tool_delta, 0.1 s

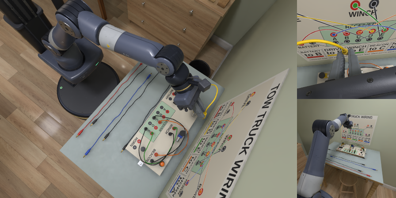R 220 511 121, 61 59 -53, -52 -21 -83, 10. Base. Camera 831, 7 95 31, 100 -7 0

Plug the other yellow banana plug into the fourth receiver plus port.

R457505493503509512490 B500500500
